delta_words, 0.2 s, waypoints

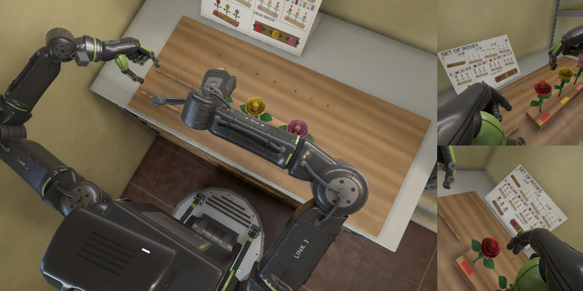R -106 742 300, 1 100 0, 17 0 99, 69, tips 15 5 124, 23 89 126, 7 89 126, -10 40 66, -22 39 60. L -305 749 388, 40 85 -35, -73 7 -68, 31, tips 15 -15 125, 15 -79 126, 6 -44 74, -10 -40 66, -22 -39 59. Base. Camera 1017, -13 97 22, 99 14 0

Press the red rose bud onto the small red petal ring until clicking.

R right 7 up 14 near 41 tipaway 0 open 1t500500500i500500500m500500500r500500500l500500500 L right 0 tipaway 0t500500500i500500500m500500500r500500500l500500500 B500500500
